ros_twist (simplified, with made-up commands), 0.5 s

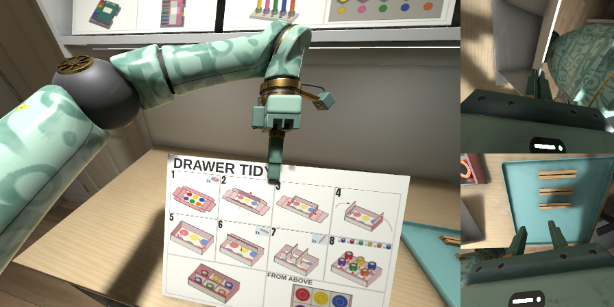R 461 -493 973, 1 0 -100, 17 -99 0, 44. L 452 -15 1054, -49 -4 -87, -87 -4 49, 3. Base. Camera 226 18 1235, 82 17 -55, 21 -98 0

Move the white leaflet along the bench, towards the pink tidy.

right_twist: {linear: {x: 0.000, y: 0.000, z: 0.000}, angular: {x: 0.00, y: 0.00, z: 0.00}}
right_gripper: {position: 0.044}
left_twist: {linear: {x: 0.000, y: -0.001, z: -0.004}, angular: {x: 0.00, y: 0.01, z: 0.00}}
left_gripper: {position: 0.043}
cmd_vel: {linear: {x: 0.000, y: 0.000}, angular: {z: 0.000}}
